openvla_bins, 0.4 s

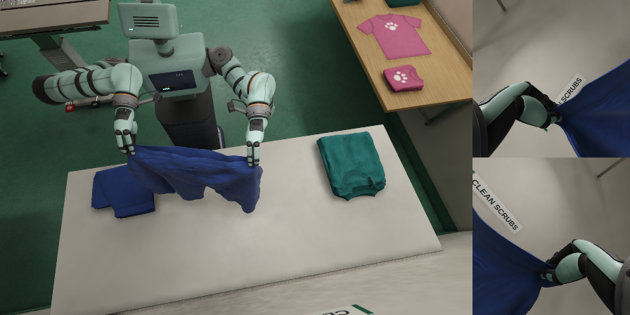R -286 -16 594, -3 89 46, 5 46 -89, 0, tips 14 31 105, 19 42 105, 3 37 104. L 44 13 580, 3 89 46, 8 -47 88, 0, tips 15 -31 105, 19 -43 106, 4 -37 104. Base. Camera 1147, 0 -37 -93

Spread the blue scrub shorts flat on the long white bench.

128 128 128 128 128 128 0 128 128 128 128 128 128 128 128 128 128 128 128 128 128 128 0 128 128 128 128 128 128 128 128 128 128 128 128
